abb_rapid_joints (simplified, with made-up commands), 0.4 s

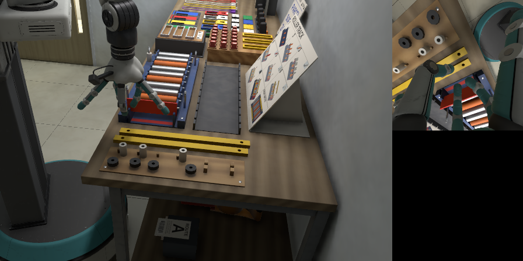R joints 58 28 120 1 32 -132, 297 -378 913, 0 1 -100, 29 96 1, 33, tips 0 -24 146, 113 -37 129, 14 19 146, -15 20 147, -113 -37 129. Torso joints 728. Base. Camera 221 -1242 1425, 26 78 -56, 96 -27 6
MoveAbsJ [58.1,28.1,120.1,0.5,32.0,-131.8], v10, fine, tool0;
g_MoveTo 32.7;
Set_thumb [0.0,-24.4,146.4];
Set_index [113.1,-37.0,128.8];
Set_middle [14.0,19.3,146.1];
Set_ring [-14.6,20.1,146.9];
Set_little [-112.8,-36.7,129.1];
Set_torso [728.3];
Set_base [0.0,0.0,0.0];

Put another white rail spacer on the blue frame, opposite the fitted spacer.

MoveAbsJ [64.3,36.7,109.9,-0.1,33.4,-137.4], v200, fine, tool0;
g_MoveTo 32.5;
Set_thumb [0.0,-25.0,146.4];
Set_index [113.3,-37.2,128.7];
Set_middle [13.8,18.7,146.2];
Set_ring [-14.5,20.0,146.9];
Set_little [-113.6,-36.9,128.4];
Set_base [0.1,0.2,0.0];
